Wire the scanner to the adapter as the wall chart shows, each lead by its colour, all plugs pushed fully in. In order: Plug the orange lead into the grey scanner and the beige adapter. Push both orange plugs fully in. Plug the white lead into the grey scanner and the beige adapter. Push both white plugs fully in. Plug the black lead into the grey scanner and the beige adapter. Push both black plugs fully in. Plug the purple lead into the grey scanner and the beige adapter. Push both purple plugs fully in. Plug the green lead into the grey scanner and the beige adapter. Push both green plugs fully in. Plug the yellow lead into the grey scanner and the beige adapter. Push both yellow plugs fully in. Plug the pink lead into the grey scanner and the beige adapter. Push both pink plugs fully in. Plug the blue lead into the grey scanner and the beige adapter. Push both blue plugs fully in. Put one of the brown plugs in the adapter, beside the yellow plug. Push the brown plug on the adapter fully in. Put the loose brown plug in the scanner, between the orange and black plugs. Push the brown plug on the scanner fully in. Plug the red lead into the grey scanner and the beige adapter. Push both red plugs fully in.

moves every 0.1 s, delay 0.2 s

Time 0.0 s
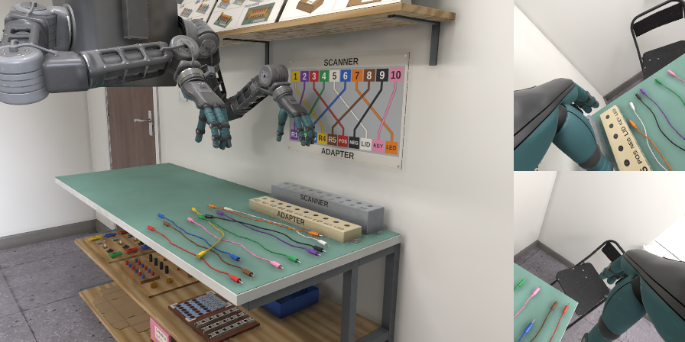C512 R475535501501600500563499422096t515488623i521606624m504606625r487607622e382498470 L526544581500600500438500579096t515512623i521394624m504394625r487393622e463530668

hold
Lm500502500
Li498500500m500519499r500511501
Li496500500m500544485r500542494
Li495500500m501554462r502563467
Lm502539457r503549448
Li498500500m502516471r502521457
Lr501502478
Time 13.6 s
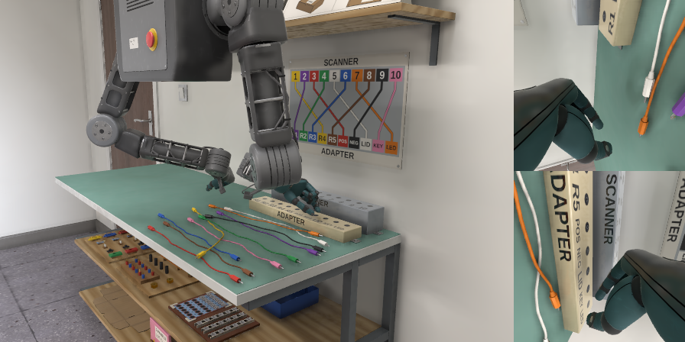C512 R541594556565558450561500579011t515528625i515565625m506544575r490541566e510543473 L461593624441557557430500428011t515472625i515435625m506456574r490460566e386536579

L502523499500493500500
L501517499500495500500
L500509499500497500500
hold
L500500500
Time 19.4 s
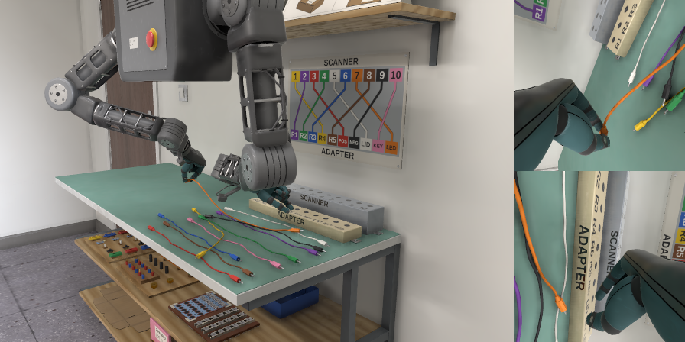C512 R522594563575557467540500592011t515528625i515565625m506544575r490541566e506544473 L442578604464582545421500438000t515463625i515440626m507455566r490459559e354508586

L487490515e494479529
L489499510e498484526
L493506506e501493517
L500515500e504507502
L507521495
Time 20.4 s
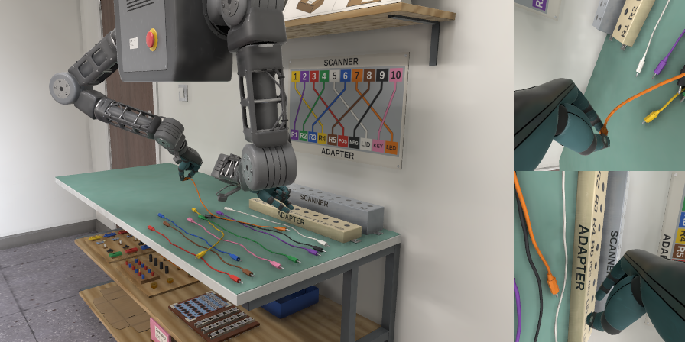C512 R522594563575557467540500592011t515528625i515565625m506544575r490541566e506544473 L439580610464582545421500438000t515463625i515440626m507455566r490459559e355506594

hold
R497506502500501500500
R494513504500502500500
R490520507501503500500
R488524508501504500500
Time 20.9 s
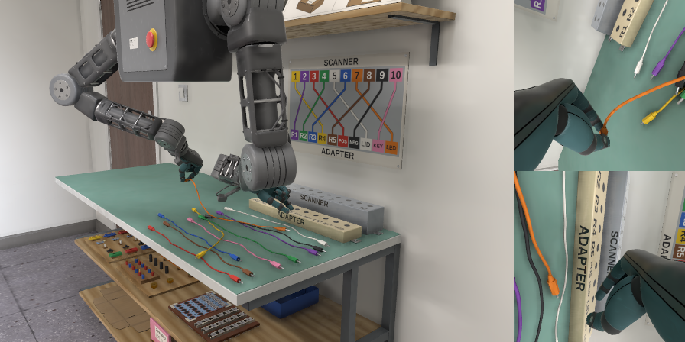C512 R522595563575557467541500591011t515528625i515565625m506544575r490541566e506544473 L440581610464582545421500438000t515463625i515440626m507455566r490459559e355507594

R489522507500504500500
R493516506500503500500
R497508503
hold
hold
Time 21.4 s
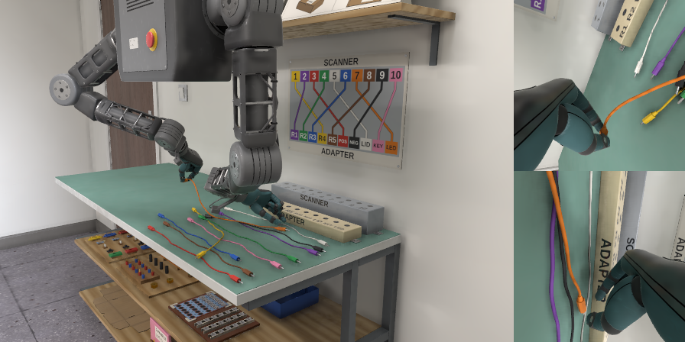C512 R516605567573557462546500589011t515528625i515565625m506544575r490541566e499544482 L439581610464582545421500438000t515463625i515440626m507455566r490459559e355507594

hold
R500504500
R500509500
R501511500
R501509501500500501500
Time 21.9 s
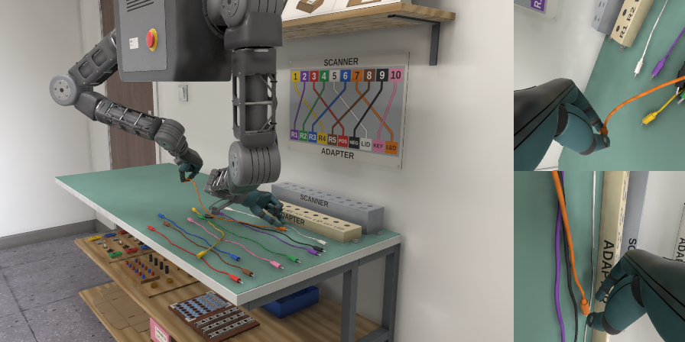C512 R516606567573557462546500589011t515528625i515565625m506544575r490541566e499544483 L440581610464582545421500438000t515463625i515440626m507455566r490459559e355507594

R500505500
hold
R500502499t502500500
Ri500502501
Rt502507500i500496501
R499502498t502506500
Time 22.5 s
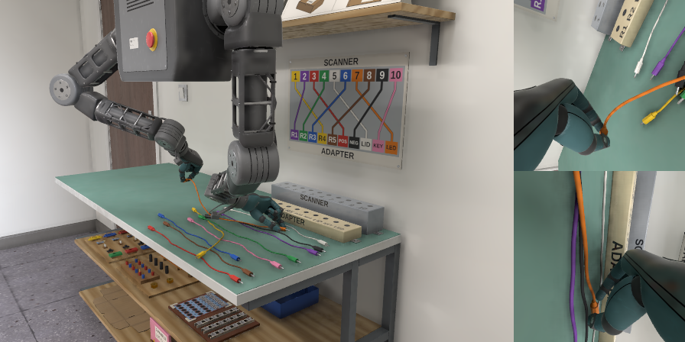C512 R516610567572558462546500589011t513527624i515565625m506544575r490541566e498544484 L440581610464582545421500438000t515463625i515440626m507455566r490459559e355507594

R499502496t502506500i501493500
Rt500505500i501491499
Rt500505500i501489499
R499503497t500505500i502489499
Rt500502500
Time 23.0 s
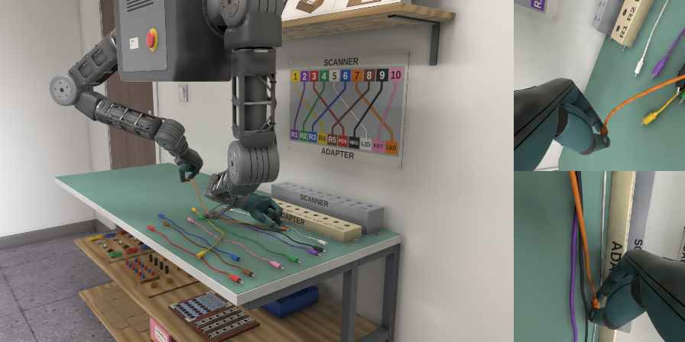C512 R516610567573558463546499589002t515535625i515562627m506543575r490541566e498544484 L440581610464582545421500438000t515463625i515440626m507455566r490459559e355507594

Rt501505498i502488496m500500499r500500499
Rt502511496i503485495m500500497r500500497
Rt502515495i503484494 Lt500494498
R499502497i502486495m500500497r500500497
R498498498500501502500t502514495i502487495m500500497r500500497 L501496498498499499500
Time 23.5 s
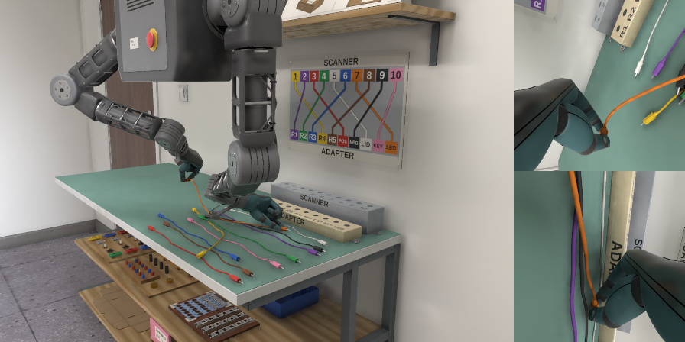C512 R516610567573558463546499589000t515535625i516556627m506544573r490541564e498544484 L440581610464582545421500438000t515463625i515440626m507455566r490459559e355507594

R498493499502502503500i502487495m500500497e504500496 L505491497497499497500
R502483500506503506500t502514495i502490496m500500497r500500497 L514489495496499495500
R509475500510504509500t502511497i501495498m500500497 L525489494494498493500
R518469496513506511500t502510497i501496498m500500497r500501497 L538492493492497491500
R524466492514507513500m500501498r500501499 L547496494491496490500
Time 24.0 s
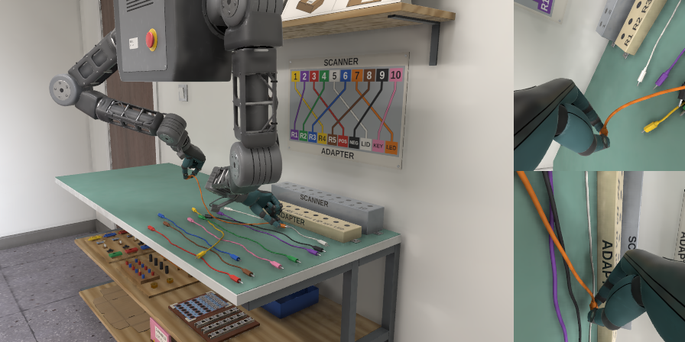C512 R517604567565567465550496586001t515532625i516554626m506544568r490541559e501544479 L446577608469587539423501437000t515463625i516441626m507455566r490459559e356508593

R528464491515507514500t501512497 L552499495491496490500e530537488
R530465490516507514500t501514496i501495498r500501500 L552499495492497490500
R530467490516507514500t501516495i501494497m500500499r500501499 L552499495492497490500
R529470490516507514500i501493497m500500498r500501498e517491473 L551500494491497490500t500493498
R528475490516507514500t501511497i500496498 L552499494491497490500
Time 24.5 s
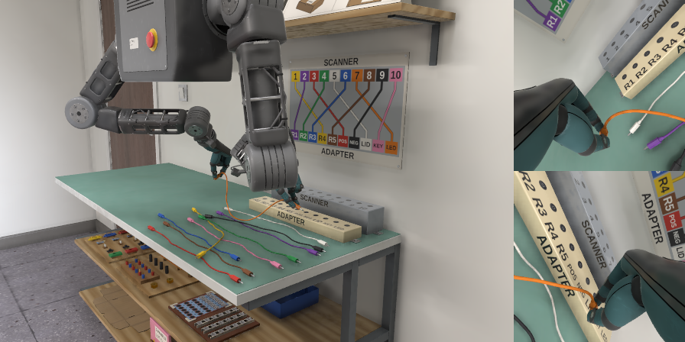C512 R529588563543587478562489578002t515532625i517554626m506545565r490542558e507543465 L470576605482595524427504432000t515463625i516441626m507455566r490459559e368523588

R528481491516507514500m500500501r500500501 L552498494491497490500t501492498i502508498
R526487490515507514500 L551498494491496489500t501493498i501508498
R526489490515507514500t502512497r500499502 L550497495490496489500t501492497i501509497
R526490490516508514500m500500501 L550496495490496489500i501508497
R527491490516508514500 L551495495490497488500t501491497i501509497m500500499r500499499e538512499
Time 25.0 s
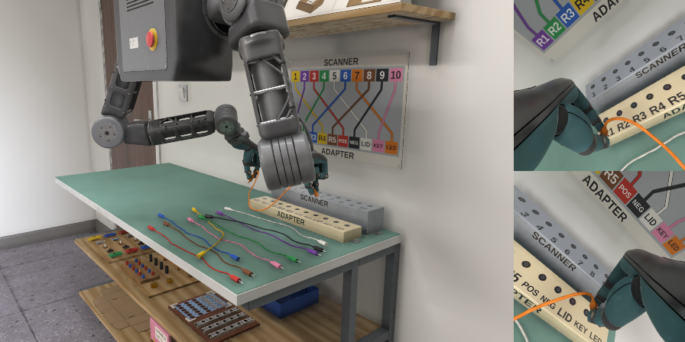C512 R545577558514599504576487563002t515532625i516554626m506545565r490542558e515536448 L501575600501600505433505426000t514463625i516441626m507455566r490459559e393539580

R526492490516507514500 L551496495490496488500t501492498i501508498e536508512
R526491491516507514500 L551496496491496489500t501491498i501509498e536505521
R525492491515507514500 L550495496491496489500t502490497i502510497m500500499r500500499e536503521
R524496491514506513500 L550496494490496488500t502488496i502512496m500500498e535500523
R520505492512505511500 L550496494490496488500t502487496r500499499e535497528
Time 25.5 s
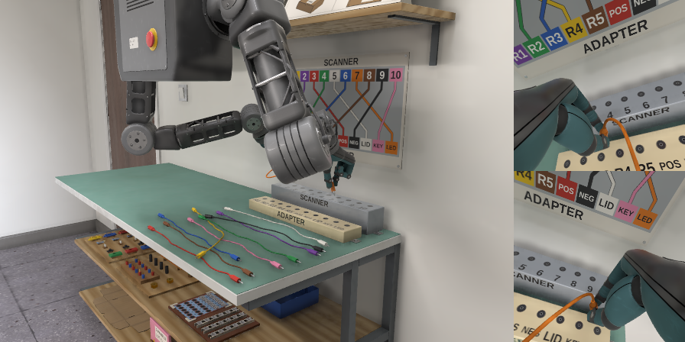C512 R557573554492595530586491550002t515532625i516554626m506544566r490542559e519531438 L527573597520597490439504421000t514463625i516441626m507455565r490458558e410543584

R516514494510505509500 L550496496490496489500t501486495i502513495r500499499e536493530
R511524496507504506500 L546501497491497490500e533492526
R508530497505502504500 L542507496492497490500m500500499e529492519
R506533497504502503500 L534515496493497492500t502487496i502514495e524494511
R506529497503502503500 L527519497494498493500e518497500
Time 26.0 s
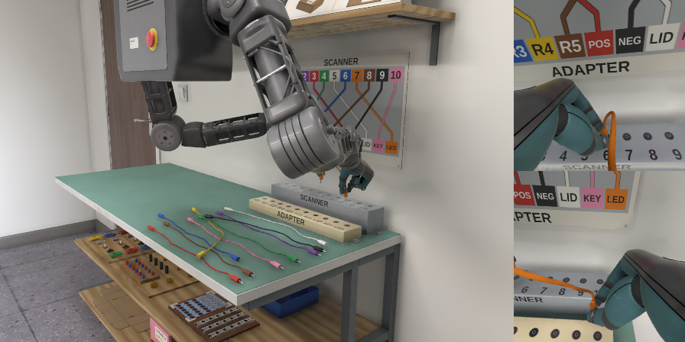C512 R565579551480585548591498541002t516532625i516554626m506544566r490542559e520527433 L554572594540588475445501417000t514462624i516441626m507455564r490457556e429541597

R504522498502501502500 L518518498496499495500e511499494
R503515499502501501500 L511513498498499497500e507500494
R501508500 L505507500t502488496i502512496r500500499
Lt501492498i501508498
Lt501493498i501507498m500500501r500501501
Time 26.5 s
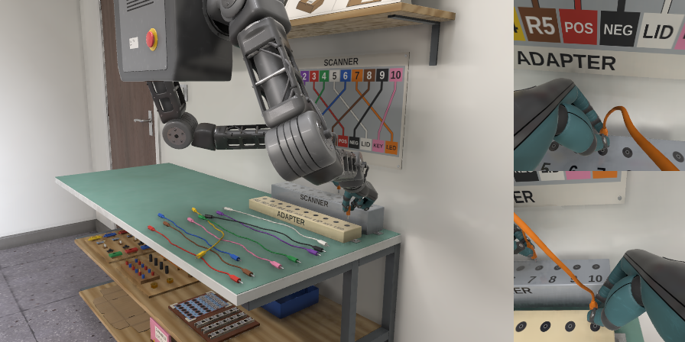C512 R567592550478582553592500539002t516532625i516554626m506544566r490542559e519529435 L566580592548582470447500415000t515463625i516441626m507455563r490457556e438539598

Lm500500502r500501502
Lm500500503r500501502
Lr500500502
R500501500
R498505499 L500504499
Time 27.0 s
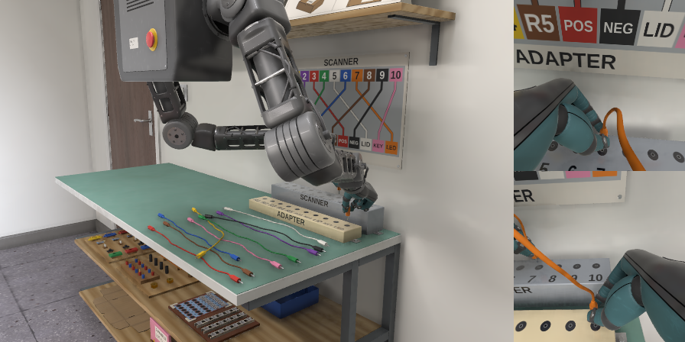C512 R567592550478582553592500539002t516532625i516554626m506544566r490542559e519529435 L566580592548582470447500415000t515463625i516441626m507455565r490458558e439539598

R497509498 L500507499
R497509498 L499507499
R499506499 L500505500
R500504500 L500504501
R501503500 L500503501
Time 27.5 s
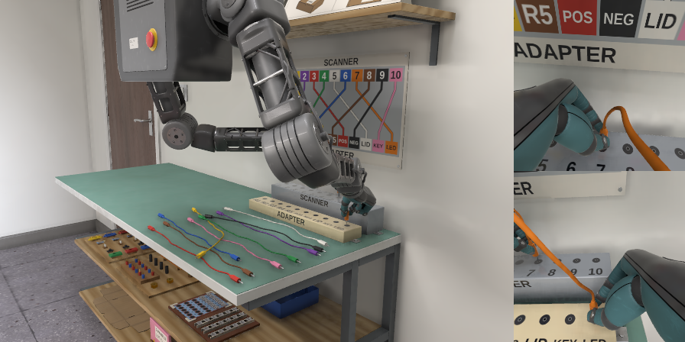C512 R566595550478582553592500539002t516532625i516554626m506544566r490542559e518529436 L566583592548582470447500415000t515463625i516441626m507455566r490458559e439539597

R501503500 L500503500
L500503500
R499502500t500512497
Rt499513496i501495498
Rt499514496i501494498m500500499r500501499 Lt500492497i501509497
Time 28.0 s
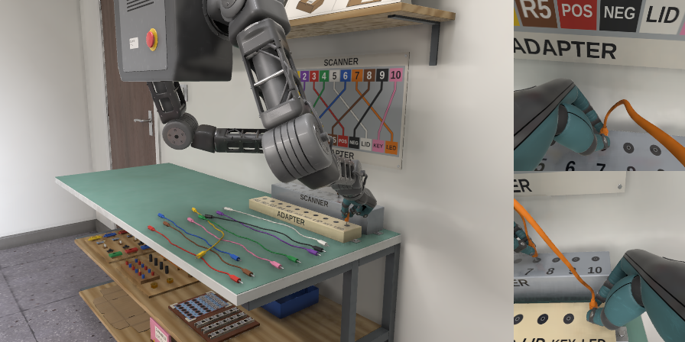C512 R566596550478582553592499539002t516532625i516554626m506544566r490542559e518530436 L566584592548582470447500415000t515463625i516441626m507455566r490458559e439540597

Rt499515495i501493497m500500498r500501498 Lt501491497i502510497m500500499r500500499
Rt500516495i501492497r500501498 Lt501489497i502511497r500500498
Rt500517494i501491496m500500498 Lt501488496i502512496m500500498
Rr500500499 Lt501487496i502513495
Li502514495r500499499
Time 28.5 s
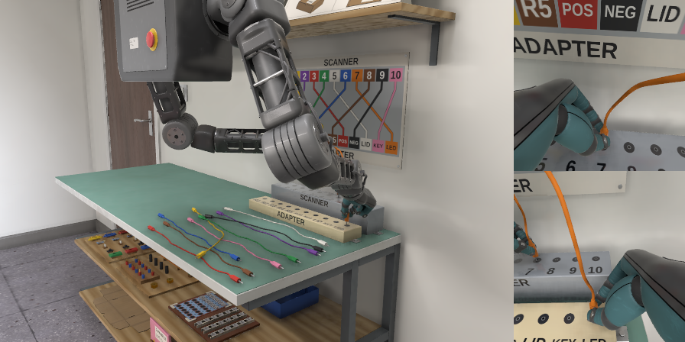C512 R566596550478582553592499539001t516533625i516554626m506545564r490543557e518530436 L566584592548582470447500415000t516462625i516441626m507455565r490458557e439540597

Rt500517495 Li502513496m499500499
R499499499 Lt500490497i501510497
R499496499 Lt500489496i502512496
R500494500i502492497 Lt500487496i502513495
R500494500t501513497i501494498 Li503514495
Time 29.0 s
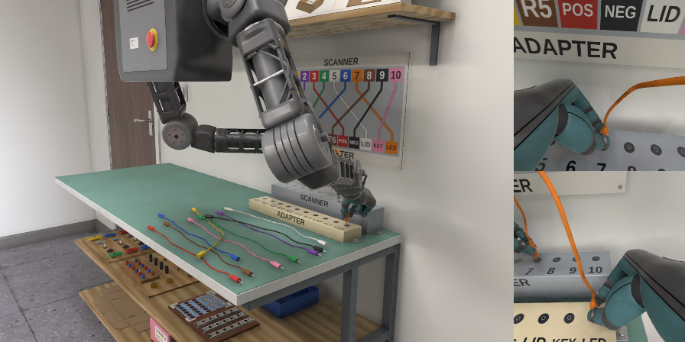C512 R566596550478582553592500539001t515533625i516554626m506545563r490543556e518530436 L566584592548582470447500415000t516463625i516441626m506455563r490457556e439540597

R500496500t501510497i501496498m500500501r500500501 Li502513496
Rm500500502 Lt500491497i501509497
Rt501511497r500499502
Rm500500502 Lt501490497i502511497
Lt500493498i501507498
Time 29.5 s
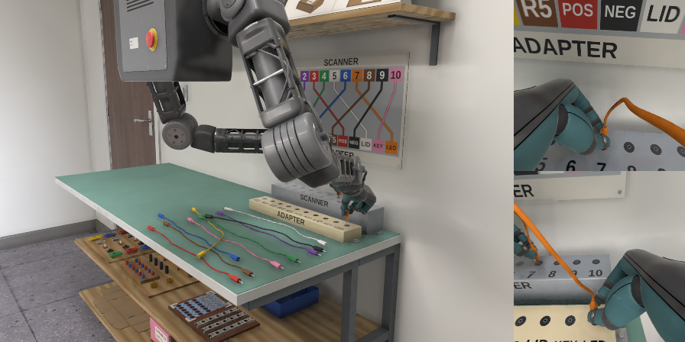C512 R566593550478582553592500539002t515532625i517554626m506544564r490543557e518529435 L566584592548582470447500415000t515463625i516441626m506455563r490457556e439540597

Lt500492497i501508497m500500501r500501501
Lt500491497i501510497
Lt500492498i501508498
Lt500493498i501507498m500500501r500500501
Lt500492498i501509497
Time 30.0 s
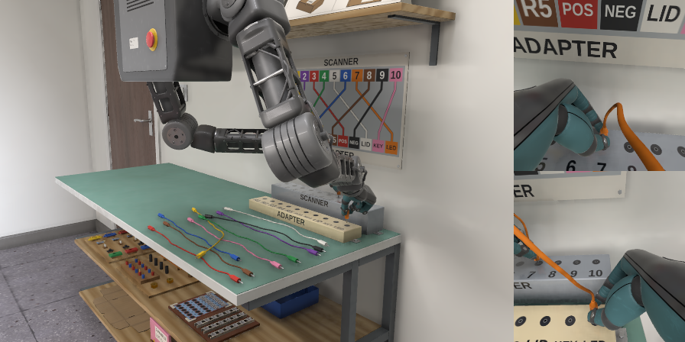C512 R566593550478582553592500539002t515532625i517554626m506544566r490542558e518529435 L566584592548582470447500415000t515463625i516441626m506455564r490458557e439540597

R500501500 Lt501490497i502511496
R499502501 Lt501491497i502509497
R499503502 Lt500492498i501507498r500500499
R499504501 Lt500493498r500501500
R500504500 Lm500500501
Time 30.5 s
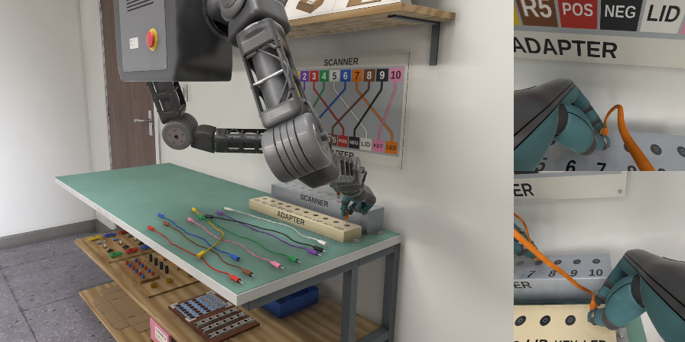C512 R566594550478582553592500539002t515532625i517554626m506544566r490542558e518529435 L566584592548582470447500415000t515463625i516441626m506455565r490457558e439540597

R500504500 Lt500492497i501509497r500500501
R500503500 Lt500493498i501508498
R500503500
hold
Rt501514496i500495498 Lt500492498
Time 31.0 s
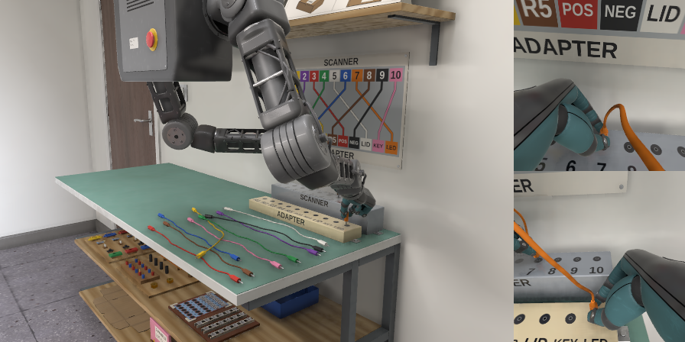C512 R566596550478582553592499539002t515532625i517554626m506544566r490542558e517530436 L566584592548582470447500415000t515463625i516441626m506455565r490458558e439540597

Rt502515496i501494498m500500499 Lt500493498
Ri501493497m500500498r500501499 Lt500492497i501509497
Rt501516495i501492497r500501498 Lt501490497i502510497
Rt501517495i501491497m500500498 Lt501489497i502511496m500500499r500500499
Lt500493498i501507498
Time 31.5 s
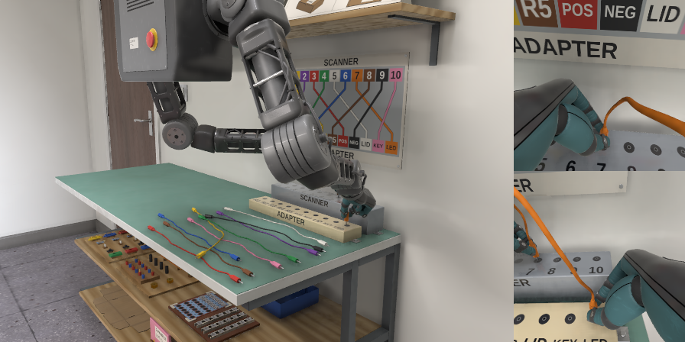C512 R566596550478582553592499539001t516533625i516554626m506545565r490542558e517530436 L566584592548582470447500415000t515463625i516441626m506455566r490458558e439540597

hold
Rt502521493i502489496 Lt500491497i501509497m500500501r500500501
Rt502523492i502487495 Lt501487496i502513496m500500499r499500500
Rt502522492i503487494 Lt500491497i501509497r500500499
hold
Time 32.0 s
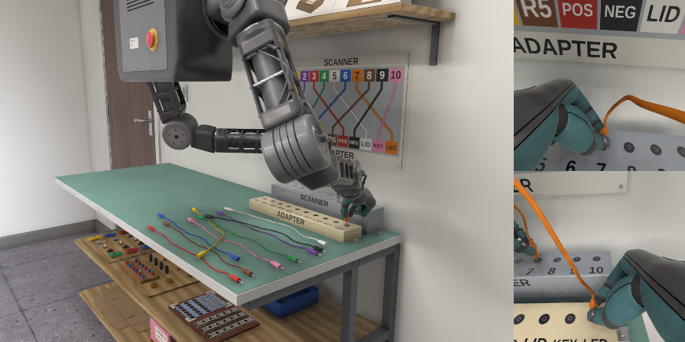C512 R566596550478582553592499539001t516533625i516554626m506544563r490543556e517530436 L566584592548582470447500415000t515463625i516441626m506455565r490458558e439540597

Ri503485493
Rt501517494i501484494
Rt501511496i500488496m500501499r500501499 L500501500t501490497i502510497r500499500
Rt500509497i500490497m500501500 Lt500491497
Ri501489497 Lt501490497
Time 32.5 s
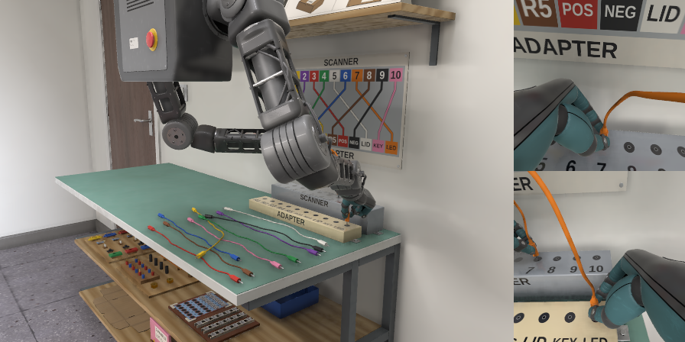C512 R566596550478582553592500539000t516537624i517558627m506545563r490543556e517530436 L566584592548582470447500415000t515463625i516441626m506455564r490458557e439540597

Rm500500501r500499501 Lt501488496i502512496m500500499
Lt501486496i502514495r500500499
Lt501485495i502515494
Lt501484494i502517493
Lt501482493i503518493
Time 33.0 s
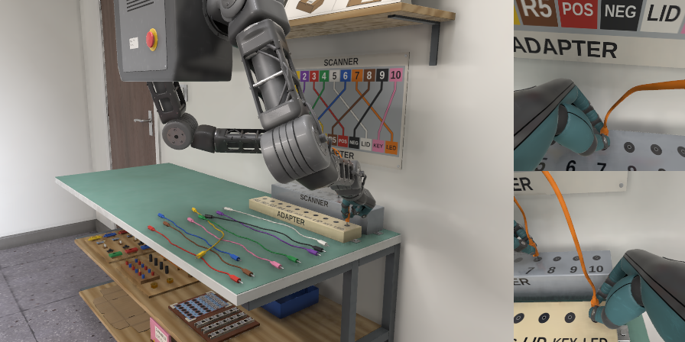C512 R566596550478582553592499539000t515537624i516558627m506545563r490543556e517530436 L566584592548582470447500415000t515462625i516441626m506455563r490457556e439540597

hold
Lt501487496i502513496
R500502500 L500501499t500492498i500509497
R499502499 Lt500491497i500510496
R499502499 Lt500489497i501512496
